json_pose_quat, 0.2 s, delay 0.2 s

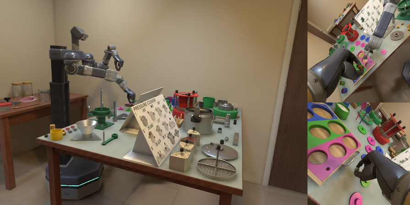R 519 76 63, 0 0 -100, 99 -13 0, 1, tips 15 35 124, 16 59 125, 6 44 64, -10 41 57, -22 41 52. L 369 232 355, 0 0 -100, -79 62 0, 5, tips 15 -32 124, 16 -60 125, 6 -45 62, -10 -43 56, -22 -42 51. Base. Camera 694 -1888 493, 2 98 -21, 100 -1 4
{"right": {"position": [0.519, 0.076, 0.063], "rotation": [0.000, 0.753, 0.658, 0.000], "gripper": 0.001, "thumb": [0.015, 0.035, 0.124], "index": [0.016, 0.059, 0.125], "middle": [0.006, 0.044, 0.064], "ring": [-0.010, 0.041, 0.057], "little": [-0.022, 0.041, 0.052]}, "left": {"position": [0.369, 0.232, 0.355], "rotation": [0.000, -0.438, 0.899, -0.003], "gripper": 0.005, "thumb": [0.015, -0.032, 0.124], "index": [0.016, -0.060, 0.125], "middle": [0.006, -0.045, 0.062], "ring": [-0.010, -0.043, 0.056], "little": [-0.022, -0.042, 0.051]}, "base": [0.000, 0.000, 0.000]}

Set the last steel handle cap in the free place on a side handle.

{"right": {"position": [0.489, 0.015, 0.123], "rotation": [0.001, 0.699, 0.715, -0.001], "gripper": 0.000, "thumb": [0.016, 0.049, 0.120], "index": [0.017, 0.046, 0.121], "middle": [0.006, 0.044, 0.063], "ring": [-0.010, 0.042, 0.057], "little": [-0.021, 0.041, 0.052]}, "left": {"position": [0.369, 0.231, 0.355], "gripper": 0.000, "thumb": [0.017, -0.044, 0.120], "index": [0.018, -0.048, 0.121], "ring": [-0.010, -0.042, 0.056]}}
